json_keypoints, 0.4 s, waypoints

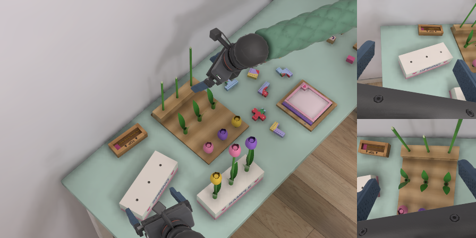R 776 127 1055, 50 32 -80, 46 -89 -7, 110. L 522 477 1089, 86 -6 -50, -11 -99 -7, 110. Base. Camera 23 700 2390, 43 -27 -86, -57 -82 -3
{"right": {"points": [715.8, 89.2, 1151.5, 746.6, 185.1, 1059.5, 805.8, 69.7, 1050.9]}, "left": {"points": [418.5, 484.2, 1149.0, 514.8, 412.4, 1084.2, 529.0, 541.3, 1092.9]}, "base": [0.0, 0.0, 0.000]}

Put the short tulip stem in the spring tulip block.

{"right": {"points": [744.4, 117.9, 1153.7, 793.0, 203.1, 1058.9, 834.1, 79.8, 1058.2]}, "left": {"points": [418.4, 484.2, 1148.9, 514.8, 412.4, 1084.3, 529.1, 541.3, 1093.0]}}
